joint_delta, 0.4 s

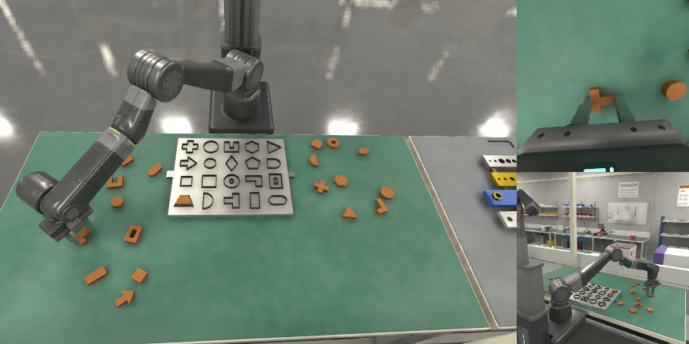R joints 35 69 36 0 75 92, 610 -467 19, -1 0 -100, -80 61 1, 41. Torso joints 421. Base. Camera 1004 -47 853, -59 9 -80, 6 100 7

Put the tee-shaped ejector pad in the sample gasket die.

R496469521501506479490
